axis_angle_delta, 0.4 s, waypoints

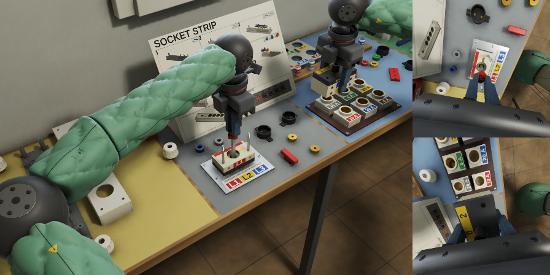R 768 -338 158, 0 0 -100, -100 -9 0, 56. L 772 -35 125, 0 0 -100, -99 -11 0, 14. Camera 148 323 747, 68 -31 -67, -46 -89 -5

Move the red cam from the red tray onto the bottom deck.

right position: 0.0 0.0 0.1; gripper: 4.6
left position: 0.0 0.0 -2.9; gripper: 0.0
